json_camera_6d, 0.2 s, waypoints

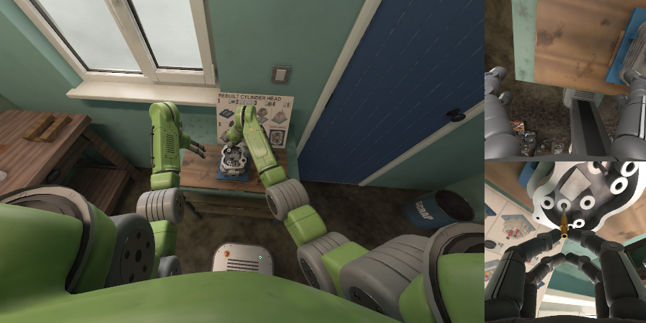R -49 -99 809, -25 23 94, -77 55 -34, 5, tips 18 -11 146, 18 10 146, -18 7 144, -18 -7 144. L -264 -32 764, -1 50 87, 100 -5 4, 126, tips 19 83 142, 18 -82 142, -18 -82 142, -18 82 142. Base. Head 5 58. Camera 813, 0 -53 -85
{"right": {"position": [-0.049, -0.099, 0.809], "rotation": [0.592, 0.805, -0.039, -0.766, 0.546, -0.340], "gripper": 0.005, "thumb": [0.018, -0.011, 0.146], "index": [0.018, 0.010, 0.146], "middle": [-0.018, 0.007, 0.144], "ring": [-0.018, -0.007, 0.144]}, "left": {"position": [-0.264, -0.032, 0.764], "rotation": [-0.067, -0.865, 0.497, 0.998, -0.053, 0.042], "gripper": 0.126, "thumb": [0.019, 0.083, 0.142], "index": [0.018, -0.082, 0.142], "middle": [-0.018, -0.082, 0.142], "ring": [-0.018, 0.082, 0.142]}, "base": [0.000, 0.000, 0.000], "head": [0.089, 1.012]}

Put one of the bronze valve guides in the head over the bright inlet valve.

{"right": {"position": [-0.049, -0.090, 0.824], "rotation": [0.591, 0.806, -0.039, -0.766, 0.546, -0.340], "gripper": 0.000, "thumb": [0.018, -0.007, 0.144], "index": [0.018, 0.003, 0.144], "middle": [-0.018, 0.005, 0.143], "ring": [-0.018, -0.005, 0.143]}, "left": {"position": [-0.264, -0.032, 0.764], "rotation": [-0.067, -0.865, 0.497, 0.998, -0.053, 0.043], "gripper": 0.126, "thumb": [0.018, 0.082, 0.142], "index": [0.018, -0.082, 0.142], "middle": [-0.018, -0.083, 0.141], "ring": [-0.018, 0.083, 0.142]}, "base": [0.000, 0.000, 0.000], "head": [0.090, 1.012]}
